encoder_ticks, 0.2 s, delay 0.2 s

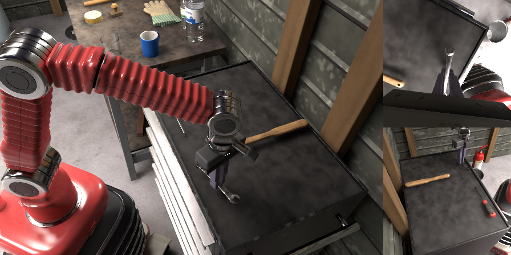R joints 70 14 99 0 67 48, 195 -493 42, 0 0 -100, -88 48 0, 13. Camera -273 -611 806, 61 26 -75, 38 -92 0
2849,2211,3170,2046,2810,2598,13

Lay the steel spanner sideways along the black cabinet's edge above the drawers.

2855,2211,3207,2046,2774,2762,0
